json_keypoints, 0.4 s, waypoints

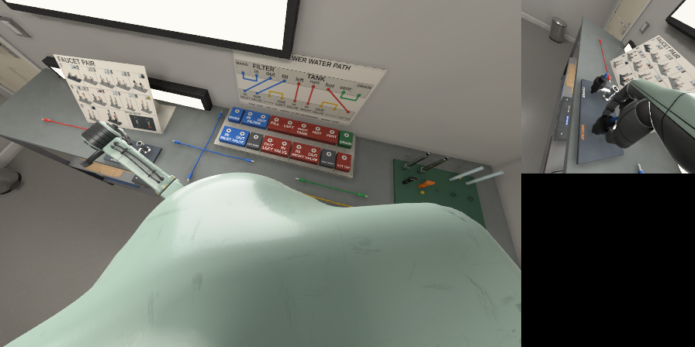R 641 387 988, 2 0 -100, 90 43 2, 9, tips 3 38 147, 27 78 150, 8 54 83, -13 50 75. Base. Camera 88 -20 1641, 38 -14 -91, -34 -94 0
{"arm": {"points": [639.2, 387.2, 1107.9, 628.0, 380.9, 987.7, 654.4, 393.5, 988.1], "thumb": [2.5, 37.6, 147.1], "index": [26.7, 78.3, 150.4], "middle": [8.0, 53.7, 83.3], "ring": [-13.5, 49.7, 74.9]}, "base": [0.0, 0.0, 0.000]}

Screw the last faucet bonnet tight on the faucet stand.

{"arm": {"points": [637.2, 387.9, 1109.2, 627.0, 382.0, 989.0, 651.0, 393.2, 989.4], "thumb": [19.4, 35.6, 147.5], "index": [20.8, 78.8, 149.2], "middle": [8.0, 53.7, 83.0], "ring": [-13.5, 49.7, 75.0]}, "base": [0.1, 0.0, -0.001]}
